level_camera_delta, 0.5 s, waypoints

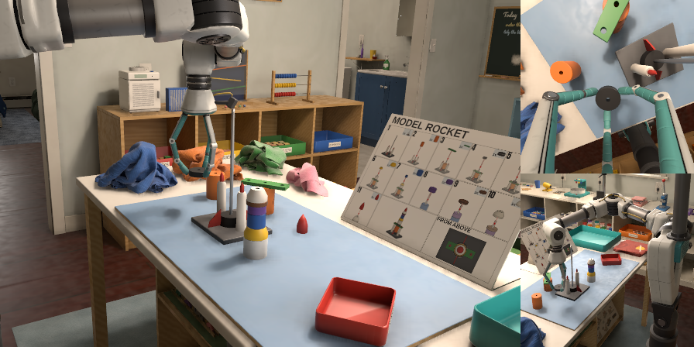R -141 339 1202, 1 100 0, -38 0 -93, 46, tips 0 -28 199, 26 15 199, -26 15 199. Camera 456, 1 27 96, 100 -4 0

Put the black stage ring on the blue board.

R453579498500500501485t500504499i494496498m506496498
